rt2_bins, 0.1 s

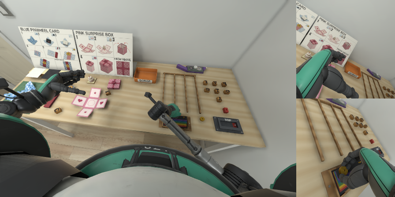R 353 -78 46, 0 -1 -100, 63 -77 1, 18, tips 15 31 123, 24 64 125, 6 64 124, -10 43 56, -22 41 51. L 349 321 285, 43 -84 -34, -90 -44 -4, 96, tips 15 12 123, 21 -106 124, 4 -106 125, -13 -107 122, -28 -104 102. Base. Camera 80 9 618, 55 7 -84, 12 -99 0

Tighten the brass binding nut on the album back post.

0 128 128 129 128 127 135 210 127 123 129 128 131 128 128 130 128 128 128 128 128 128 128 128 128 128 128 128 128 0 128 128 128 128 128 128 128 128 128 128 128 128 128 128 128 128 128 128
